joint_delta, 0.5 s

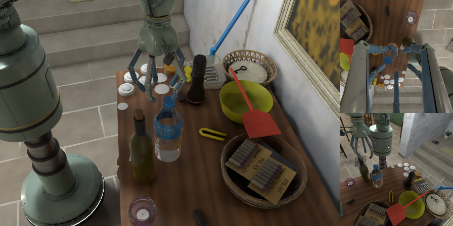R joints 59 20 -9 3 10 36 -164, 452 -402 363, 1 0 -100, -56 83 0, 73, tips 0 -47 191, 38 -12 191, 24 33 191, -24 33 191, -38 -12 191. Torso joints 289. Camera 285 -971 902, 23 64 -73, 95 -31 2

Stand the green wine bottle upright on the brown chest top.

R567474493539520474458485t500510500i496501500m497496500r503496500l504502500 T501
